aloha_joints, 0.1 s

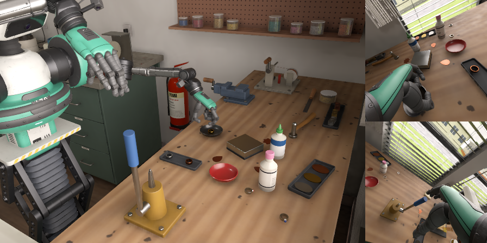R joints 131 27 -93 100 -87 88 -107, 431 -6 432, 0 0 -100, 100 0 0, 96, tips 15 -12 123, 21 106 124, 4 106 125, -13 107 122, -28 104 102. L joints -32 60 34 102 75 -58 6, 391 494 78, 0 -25 -97, -99 -16 4, 20, tips 17 -23 106, 17 -72 108, 6 -44 74, -10 -40 66, -22 -39 60. Torso joints 432. Camera 985 -458 680, -53 71 -46, 82 57 -5
[-0.555, 1.044, 0.600, 1.787, 1.316, -1.017, 0.109, 0.21, 0.017, -0.023, 0.106, 0.017, -0.072, 0.108, 0.006, -0.044, 0.074, -0.010, -0.040, 0.066, -0.022, -0.039, 0.060, 2.284, 0.467, -1.628, 1.741, -1.519, 1.532, -1.869, 1.00, 0.015, -0.012, 0.123, 0.021, 0.106, 0.124, 0.004, 0.106, 0.125, -0.013, 0.107, 0.122, -0.028, 0.104, 0.102, 0.432]

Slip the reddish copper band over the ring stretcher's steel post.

[-0.554, 1.052, 0.533, 1.909, 1.246, -0.979, 0.244, 0.21, 0.016, -0.023, 0.106, 0.016, -0.072, 0.108, 0.006, -0.044, 0.074, -0.010, -0.040, 0.066, -0.021, -0.039, 0.060, 2.285, 0.466, -1.628, 1.739, -1.518, 1.532, -1.870, 1.00, 0.015, -0.012, 0.123, 0.021, 0.106, 0.124, 0.004, 0.106, 0.125, -0.013, 0.107, 0.122, -0.028, 0.104, 0.102, 0.432]
